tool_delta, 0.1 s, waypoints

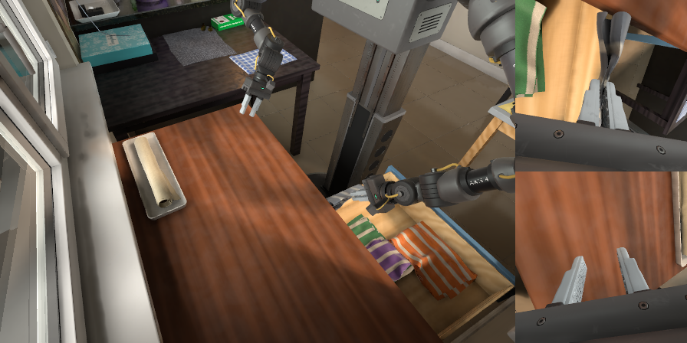R -46 696 906, -42 80 -43, -72 -58 -39, 40. L 324 793 570, -42 77 48, -36 -63 69, 6. Camera 1606, -1 76 65, 100 1 0

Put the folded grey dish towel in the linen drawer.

R501500500499500500500 L502450479504502500501
